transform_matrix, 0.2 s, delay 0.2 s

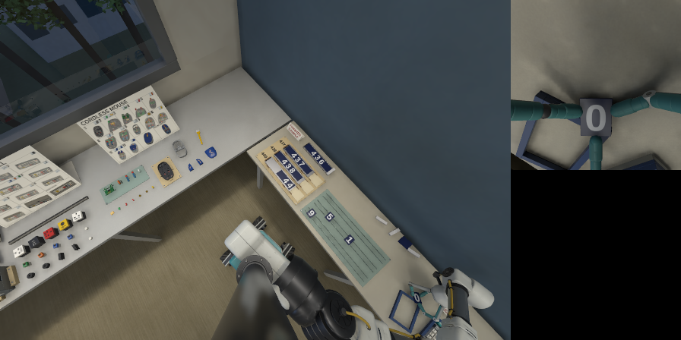R 386 -677 -18, -30 -3 -95, 13 -99 0, 36, tips 0 -23 166, 22 13 167, -22 12 167. Base. Camera 19 26 1146, 26 26 -93, 69 -72 -1
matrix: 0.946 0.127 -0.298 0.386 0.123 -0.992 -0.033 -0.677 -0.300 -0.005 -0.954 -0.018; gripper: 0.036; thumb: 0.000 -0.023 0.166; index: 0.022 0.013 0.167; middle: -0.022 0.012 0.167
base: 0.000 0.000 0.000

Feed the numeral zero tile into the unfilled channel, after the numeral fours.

matrix: 0.946 0.127 -0.297 0.388 0.123 -0.992 -0.034 -0.677 -0.299 -0.004 -0.954 0.001; gripper: 0.021; thumb: 0.000 -0.021 0.166; index: 0.017 0.010 0.165; middle: -0.018 0.011 0.166
